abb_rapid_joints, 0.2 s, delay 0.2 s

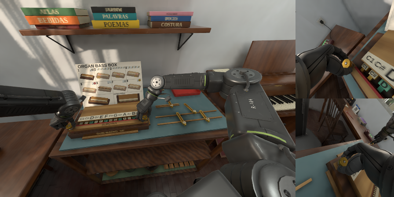R joints 103 54 -112 104 129 -60 -68, 451 -162 94, 0 -1 -100, -22 97 -1, 26, tips 14 21 104, 20 60 105, 4 60 105, -9 36 47, -18 35 42. L joints 125 19 -144 99 90 -71 132, 554 204 98, 0 0 -100, -46 -89 0, 26, tips 15 -21 104, 20 -59 105, 5 -60 105, -8 -35 47, -18 -35 43. Torso joints 619. Base. Head -24 40. Camera 133 -36 519, 70 -31 -65, -41 -91 0
T_ROB_R: MoveAbsJ [103.1,54.0,-111.8,104.0,129.0,-59.6,-67.8], vmax, fine, tool0;
T_ROB_R: g_MoveTo 26.2;
T_ROB_R: Set_thumb [14.0,21.0,104.2];
T_ROB_R: Set_index [20.1,59.6,105.1];
T_ROB_R: Set_middle [4.4,60.0,104.7];
T_ROB_R: Set_ring [-8.8,35.6,47.3];
T_ROB_R: Set_little [-18.2,35.2,42.4];
T_ROB_L: MoveAbsJ [124.6,18.6,-144.2,98.8,89.5,-71.0,131.8], vmax, fine, tool0;
T_ROB_L: g_MoveTo 26.4;
T_ROB_L: Set_thumb [14.9,-20.5,104.5];
T_ROB_L: Set_index [20.2,-59.4,105.3];
T_ROB_L: Set_middle [5.4,-59.7,104.8];
T_ROB_L: Set_ring [-8.3,-34.8,47.3];
T_ROB_L: Set_little [-18.1,-34.8,42.9];
Set_torso [619.3];
Set_base [0.0,0.0,0.0];
Set_head [-24.0,40.0];

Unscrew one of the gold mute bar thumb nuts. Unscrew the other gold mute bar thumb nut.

T_ROB_R: MoveAbsJ [114.4,61.6,-123.9,125.4,81.3,-38.2,18.3], vmax, fine, tool0;
T_ROB_R: g_MoveTo 33.2;
T_ROB_R: Set_thumb [14.0,17.0,104.2];
T_ROB_R: Set_index [20.2,63.1,105.1];
T_ROB_R: Set_middle [4.4,63.2,104.6];
T_ROB_R: Set_ring [-8.5,35.3,47.6];
T_ROB_R: Set_little [-18.1,34.7,43.8];
T_ROB_L: MoveAbsJ [116.9,44.8,-128.9,111.6,60.4,-57.9,88.0], vmax, fine, tool0;
T_ROB_L: g_MoveTo 32.6;
T_ROB_L: Set_thumb [14.3,-17.6,103.5];
T_ROB_L: Set_index [20.3,-63.0,105.3];
T_ROB_L: Set_middle [5.3,-63.4,104.8];
T_ROB_L: Set_ring [-8.6,-35.3,46.9];
T_ROB_L: Set_little [-17.7,-34.4,43.2];
Set_base [0.2,0.1,0.0];
Set_head [-23.9,39.9];
